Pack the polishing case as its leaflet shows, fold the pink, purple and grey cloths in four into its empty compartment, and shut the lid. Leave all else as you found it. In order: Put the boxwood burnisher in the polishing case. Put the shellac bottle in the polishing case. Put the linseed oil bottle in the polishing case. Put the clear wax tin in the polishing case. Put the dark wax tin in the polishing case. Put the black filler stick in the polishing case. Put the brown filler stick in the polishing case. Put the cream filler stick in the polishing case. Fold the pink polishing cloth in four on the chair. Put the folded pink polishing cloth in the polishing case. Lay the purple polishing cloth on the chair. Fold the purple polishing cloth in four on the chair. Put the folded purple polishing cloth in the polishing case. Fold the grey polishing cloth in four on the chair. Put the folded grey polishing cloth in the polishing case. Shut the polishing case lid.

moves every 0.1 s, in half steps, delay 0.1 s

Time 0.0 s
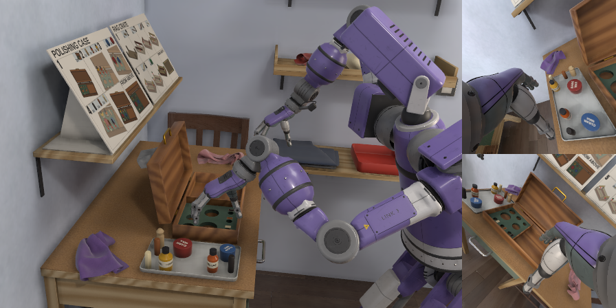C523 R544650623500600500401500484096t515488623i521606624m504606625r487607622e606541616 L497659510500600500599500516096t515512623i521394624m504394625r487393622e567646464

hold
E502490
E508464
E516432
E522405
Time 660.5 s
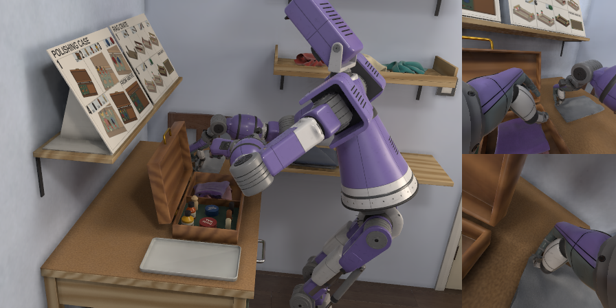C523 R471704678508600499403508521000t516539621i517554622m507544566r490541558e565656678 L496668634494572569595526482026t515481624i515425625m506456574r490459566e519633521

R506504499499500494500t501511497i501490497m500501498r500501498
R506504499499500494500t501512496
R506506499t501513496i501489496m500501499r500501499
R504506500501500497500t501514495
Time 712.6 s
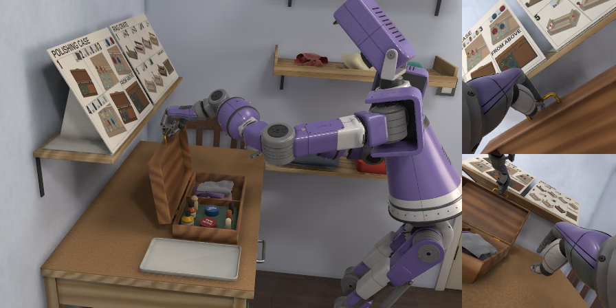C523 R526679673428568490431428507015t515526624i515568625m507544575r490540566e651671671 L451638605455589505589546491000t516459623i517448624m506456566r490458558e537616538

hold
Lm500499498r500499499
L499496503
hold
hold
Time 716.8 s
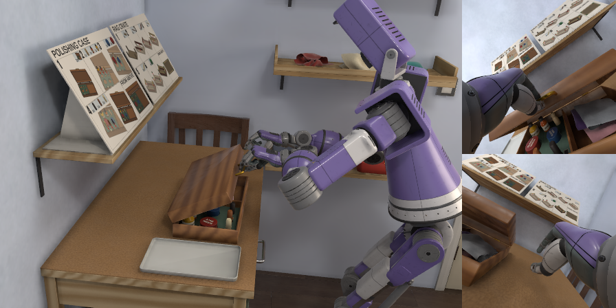C523 R526679672428568490431428507015t515526624i515568625m506544575r490540566e651671671 L518667598430571507571570493000t517457623i517448624m506455563r490457556e553642519

L525544499500500504500e513524506
L522546498499500506500t501488495i502512495e513524506
L518542498499500506500e513522506
L516538499t500489495e513518506
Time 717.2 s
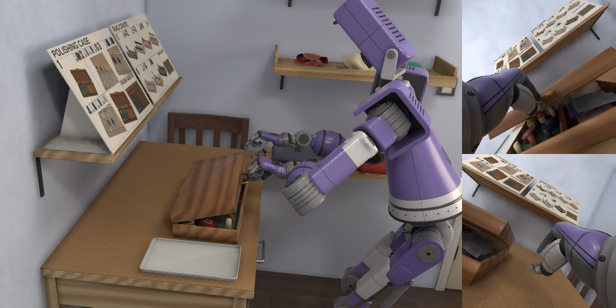C523 R526679673428568490431428507015t515526624i515568625m506544575r490540566e651671671 L522676598427568507568573493000t516457623i517448624m506455563r490457556e556646521

L513534499499500503500e510516505
L512530500e510514505
L509528499499500503500t500501500i500499500m500501511r500503510e508512505
L507524500t501494498i501505498m500501508r500502507
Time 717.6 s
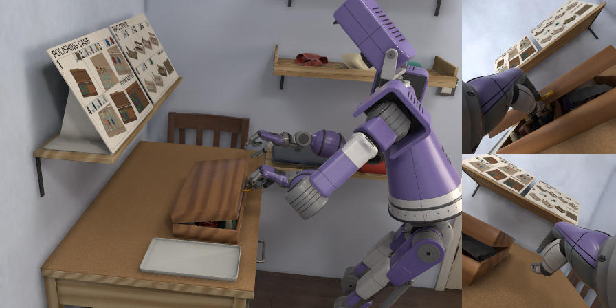C523 R526679673428568490431428507015t515526624i515568625m507544575r490540566e651671671 L524682598426566508566575494000t515458623i517448624m506456565r490458558e558649522

L506522499499500503500t501487495i502511495m500500503r500500502
L504516500m500500497r500500497
L502518499m500500497r500500497
L502516499m500500497r500499497
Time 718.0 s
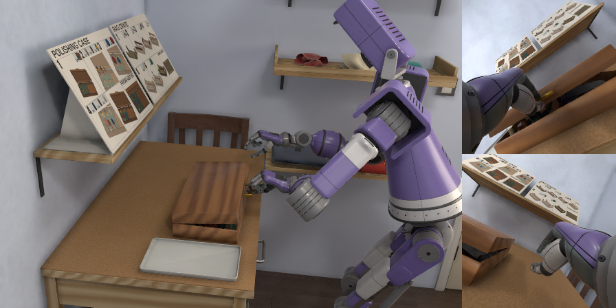C523 R526679673428568490431428507015t515526624i515568625m506544575r490540566e651671671 L524687598425565508565576493000t515457622i517448623m506456568r490459560e559651522

L502512499m500500497r500499497
L502510499501500502500m500500497
L502510499m500500497r500499498
L502508499m500499498
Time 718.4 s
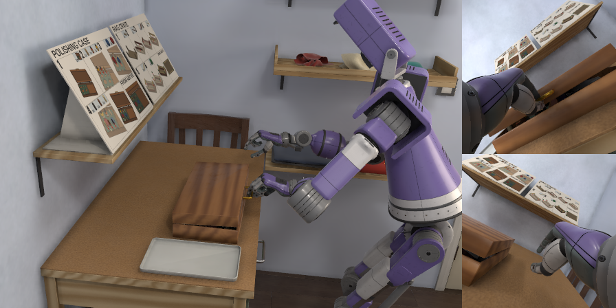C523 R526679673428568490431428507015t515526624i515568625m506544575r490540566e651671671 L525689597424565508564576494000t515457622i517448623m506456564r490458557e560653523

L500506500498500501500m500499498
L500506500
hold
hold
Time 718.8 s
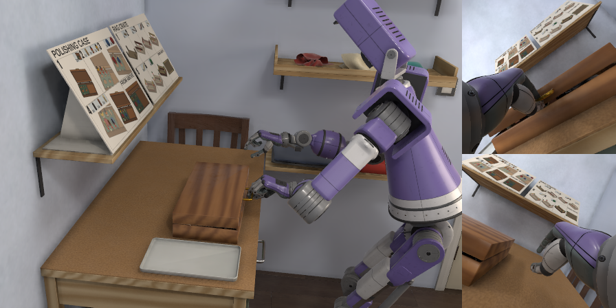C523 R526679673428568490431428507015t515526624i515568625m506544575r490540566e651671671 L525691597424564507564576493000t515457622i517448624m507455563r490457556e560653523

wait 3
L499500498
hold
hold
L500500500
hold
hold
L500500500
L500502500
L500504500
L500504500
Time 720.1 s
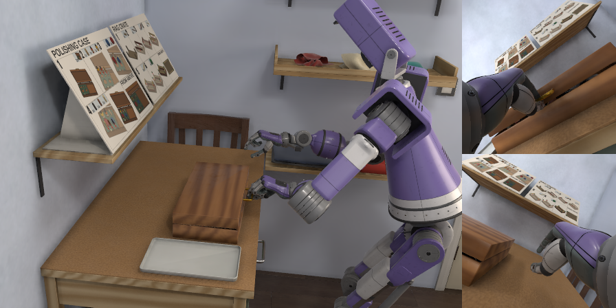C523 R526679673428568490431428507015t515526624i515568625m506544575r490540566e651671671 L525691597424564507564576493000t515457623i517448624m507455563r490457556e561653523

L500504500
L500504500
L501504502
L501506502
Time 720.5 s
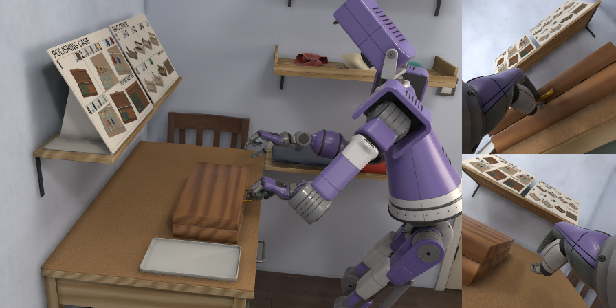C523 R526679673428568490431428507015t515526624i515568625m507544575r490540566e651671671 L525692597424564507564576493000t515457623i517448624m507455563r490457556e561654524

L502506499
L502504499
L500504500
L500504500
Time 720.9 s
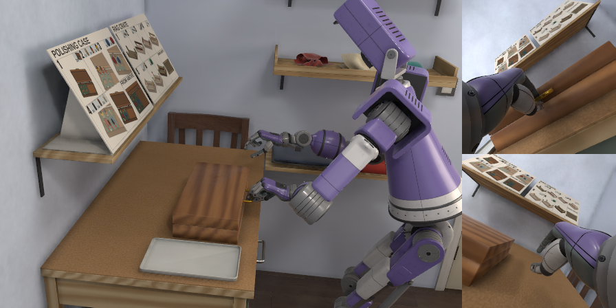C523 R526679673428568490431428507015t515526624i515568625m506544575r490540566e651671671 L525693597424564507564577493000t514457622i517447624m507455563r490457556e561654524

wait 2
Lt502492497i502509497r500499499
Lt502490496i502510496
Lt501498499i500503499m500499498r500499498
Lt500502500i499499500m500500501r500501500
Lt501502500m500501503r500502503
Lt501501500m500501504r500502504
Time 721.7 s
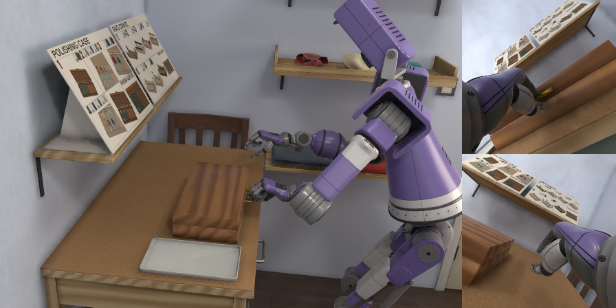C523 R526679673428568490431428507015t515526624i515568625m506544575r490540566e651671671 L525694597424565507564576493000t514459623i516446624m507455563r490457555e561654524

Lt501494498i501506498m500501504r500501504
Lt501488496i502512496m500500501r500500501
Lt502487495i503512495m500500499r500499499
Lt501497499i501504498m500500497r500499497
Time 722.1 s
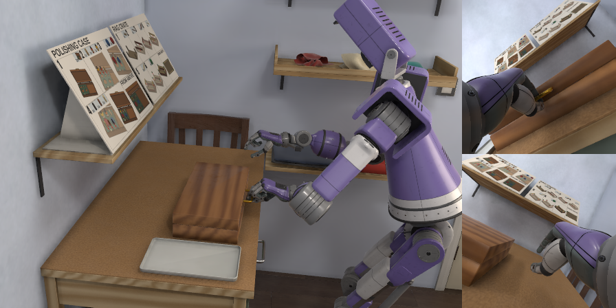C523 R526679673428568490431428507015t515526624i515568625m506544575r490540566e651671671 L525694597424564507564576493000t515457622i517447624m507456566r490458559e561654524

Lt500503501i499499500m500500497
Lm499500500r500501500
Lm500500502r500501502
Lt501498499i501502499m500500504r500501503
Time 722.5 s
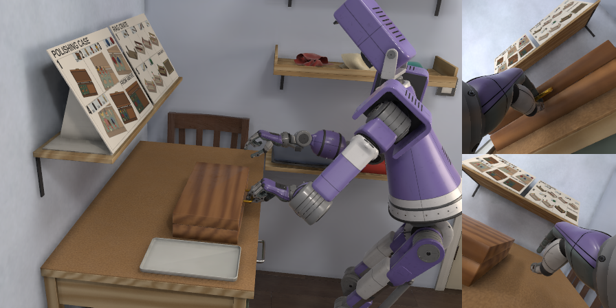C523 R526679673428568490431428507015t515526624i515568625m507544575r490540566e651671671 L525694597424565507564576493000t515459623i516445624m506456564r490458557e561654524

Lt502491497i502508497m500500502
Lt500501502i500499502m500501509r500501508
Li499496502
Lt500501501i499494501r500501505
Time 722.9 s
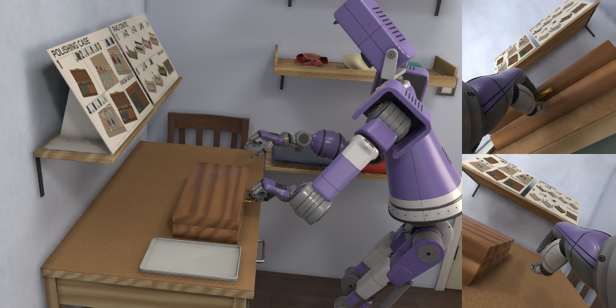C523 R526679673428568490431428507015t515526624i515568625m506544575r490540566e651671671 L525694597424564507564576493000t515458624i517444626m506457571r490459563e561654524

Li500501500
Lt500501500i500502500
L500498500t500504500i500501499
Lt500506500i499498499
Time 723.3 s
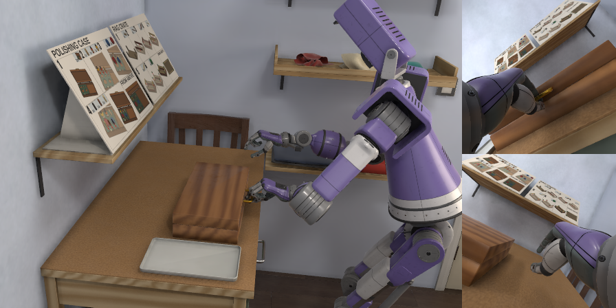C523 R526679673428568490431428507015t515526624i515568625m506544575r490540566e651671671 L525694597424564507564576493000t515459624i516443626m506457575r490460566e561654524

Li499497500
Li500498500
Lt500503500i500498500
L502500499
Lt500503500i499497500
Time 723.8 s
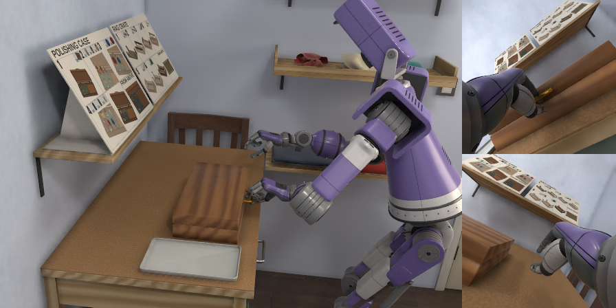C523 R526679673428568490431428507015t515526624i515568625m507544575r490540566e651671671 L525693597424564507564576493002t515466624i516441625m506457575r490460566e561654524

L503498501
Lt500503500i499497500
Lt500503500i499497500
Lt500503500i499497500
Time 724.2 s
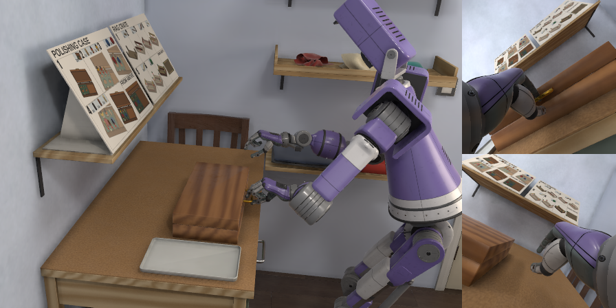C523 R526679673428568490431428507015t515526624i515568625m506544575r490540566e651671671 L526693597424564507564576493007t515469624i515437625m507457575r490460566e561654524

L500498500t500503500i500497500
L502496499
L504494500
L507490500
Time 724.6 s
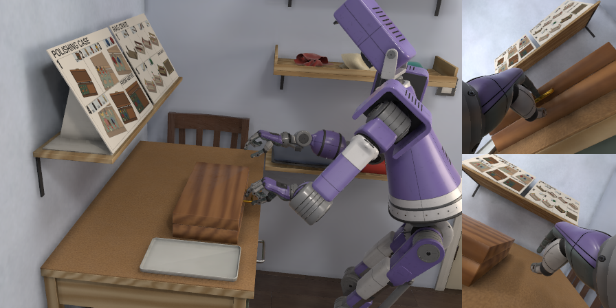C523 R526679673428568490431428507015t515526624i515568625m506544575r490540566e651671671 L526692597424564507564576493011t515472624i515435625m507457575r490460566e561654523

L509488499e507504493
L508488497e513506490
L509488499e511506491
L509486499e509506492
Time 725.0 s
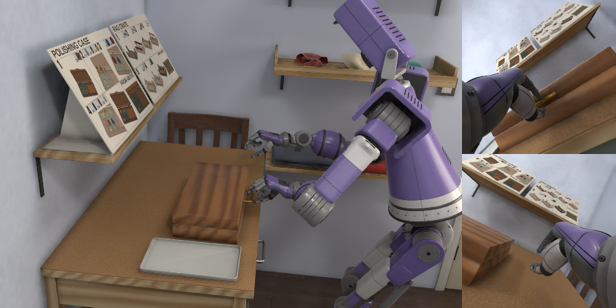C523 R526679672428568490431428507015t515526624i515568625m507544575r490540566e651671671 L528689597424565507564576493011t515472624i515435625m507457575r490460566e563655522

L513484499e512508493
L518482498e514506492
L518482496e515506490
Rt500498500i499502500 L520484495t501503500i500496500e513506487
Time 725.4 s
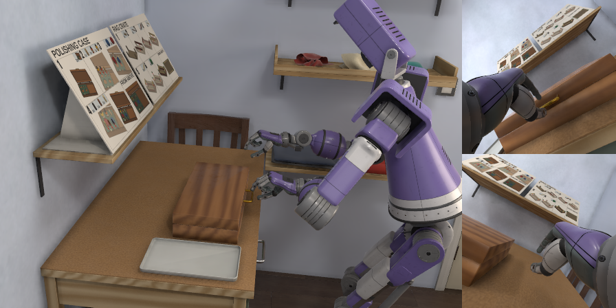C523 R526679673428568490431428507015t515526624i515568625m507544575r490540566e651671671 L531686596424565507564576493011t515472624i515435625m507457575r490460566e566656520

R503500498 L516490492502504499500
R506494499t501498500i500503500 L510492494503506498500t500503500
R510492496499500498500t500496500i500504500 L507494493502508496500t500505500i500495500
R512492497t500497500i500502500 L506496491502508496500t500504500i500497500
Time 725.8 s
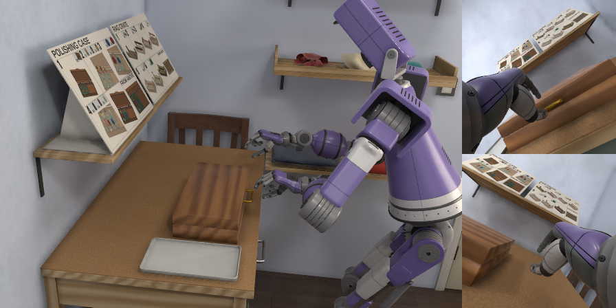C523 R527678672428569490431428508019t515523624i515571625m507544575r490540566e652671670 L534684595426566511565575492018t515476624i516430625m507457575r490460566e567655516

R514492496t500494500i500505500 L507496489502508496500t500506500i500494500
R513494494501500497500t500498500i500502500 L507496489501506494500t500503500i500497500
R511492495t500493500i500507500 L505496490501506494500t500507500i500494500
R511492495t500498500i500502500 L505496490502506496500t500503500i500498500
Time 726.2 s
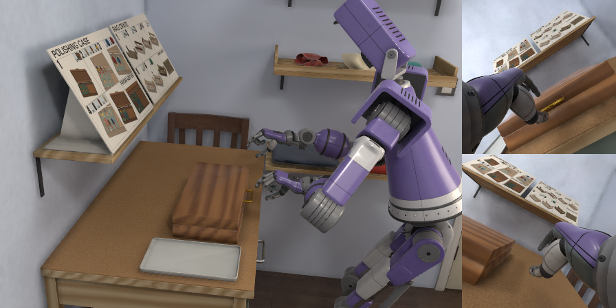C523 R530677671429570490430429508027t515518624i515576625m506544575r490540566e654672668 L536683593429568516568573489026t515482624i515424625m506457575r490460566e567652511

R511492495t500493500i500507500 L507496489502508496500t500507500i500493500
R511492495501500497500t500498500i500502500 L508494490502508496500t500502500i499498500
R512492497t500493500i500506500 L505496490502508496500t500507500i499493500
R512492497t500498500i500501500 L505496490502506496500t500502500i500498500
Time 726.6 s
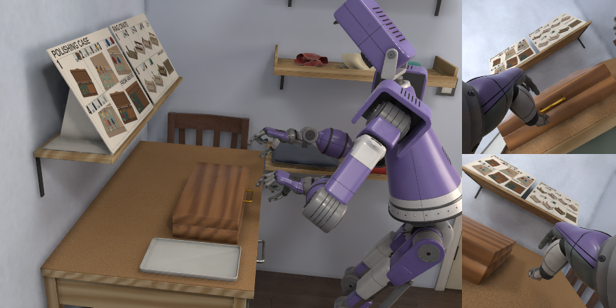C523 R533675670430571490429430508035t515513624i515581625m506544574r490540566e656672667 L537682591432570521569571487035t515487624i515419625m506457575r490460566e567649506

R513492494499498498500t500493500i500506500 L506496491502506496500t500507500i500493500
R511492495t500498500i500502500 L507496489502508496500t500502500i500499500
R512492497t500493500i500507500 L507496489501508494500t500506500i500494500
R513492494501500497500t500498500i500503500 L505496490500506496500t500502500i500498500
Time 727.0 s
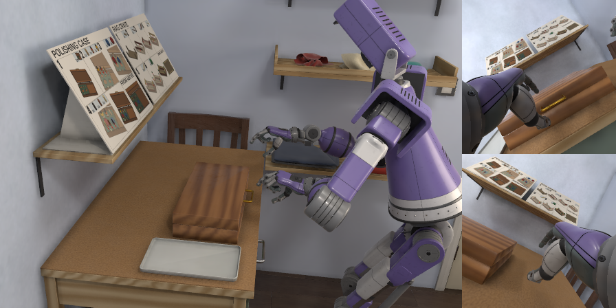C523 R536673669430571490428431507043t515507625i515586625m506544574r490540566e659672667 L539681589436572526571569484042t515493624i515414625m506457575r490460566e568645501

R513492494t500493500i500507500 L505496490501506497500t500507500i500493500
R511492495t500497500i500503500 L505496490502508496500t500502500i500498500
R512492497499500498500t500492500i500507500 L507496489502508496500t500507500i500494500
R512492497t500497500i500503500 L506494491502506496500t500503500i500498500
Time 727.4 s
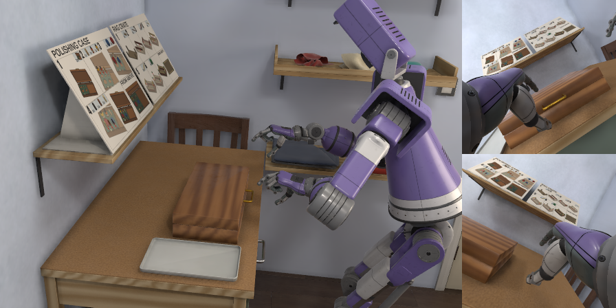C523 R538671668431572490427432507053t515501625i515593626m506544574r490540566e660673666 L540680586439573530571567481051t515498624i515408625m506457575r490460566e569640497

R511494495t500493500i500507500 L506496491502506496500t500507500i500493500
R511492495t500497500i500503500 L505496490502508496500t500502500i500497500
R511492495501500497500t500492499i500507499 L507496489502508496500t500507500i500493500
R511492495t500496499i500503499 L505496490502506496500t500503500i500498500
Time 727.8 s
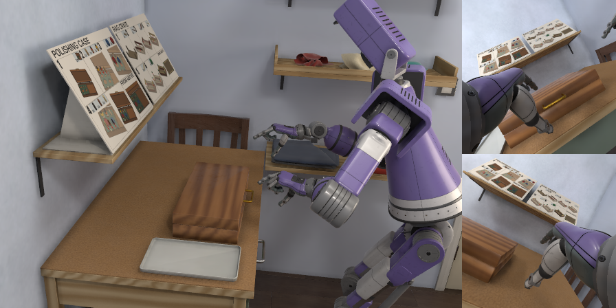C523 R541670667432573490426433507063t514494624i515600625m506544574r490540566e662673665 L542679584443575534572565478061t515505624i515402625m506457575r490460566e570636493

R508496497t501494498i501506498 L505498492501504497500t500507499i500493499
R506498499 L502498496501504497500
Ri500503499 Li501496499
Rt500499500
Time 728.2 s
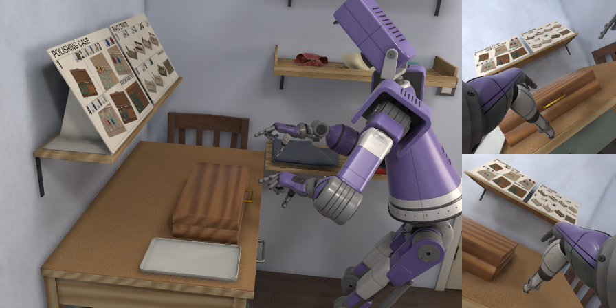C523 R542669667433573490426433507071t515488623i516606623m506544574r490540566e663673664 L542679583445576536573564476069t515511623i515396624m506457575r490460566e570633491

Lt500501500
hold
hold
hold
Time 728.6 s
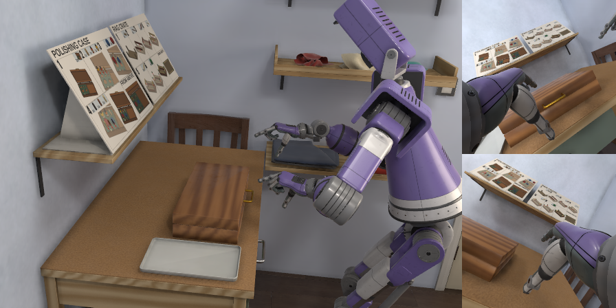C523 R542669667433573490426433507072t515488623i515606623m506544574r490540566e663673664 L542679583445576536573564476072t515512623i516394624m506457575r490460566e570633491

hold
hold
hold
hold
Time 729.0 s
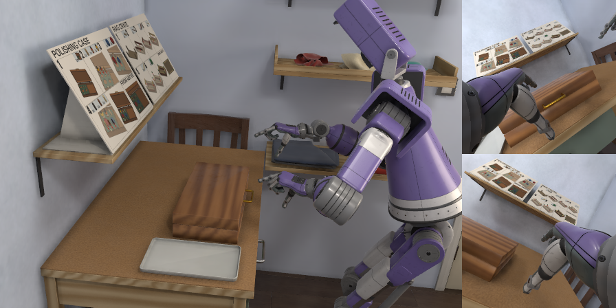C523 R542669667433573490426433507072t515488623i515606623m506544574r490540566e663673664 L542679583445576536573564476071t515512623i516394624m506457575r490460566e570633491

hold
hold
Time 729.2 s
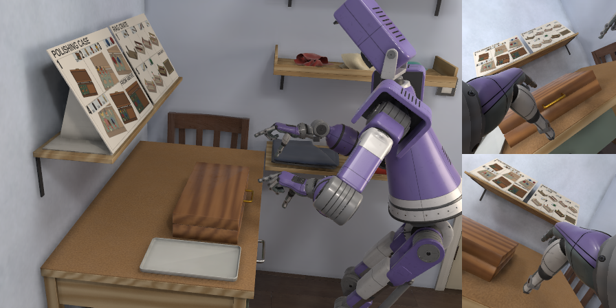C523 R542669667433573490426433507072t515488623i515606623m506544574r490540566e663673664 L542679583445576536573564476071t515512623i516394624m506457575r490460566e570633491

hold
hold
hold
hold
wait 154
done
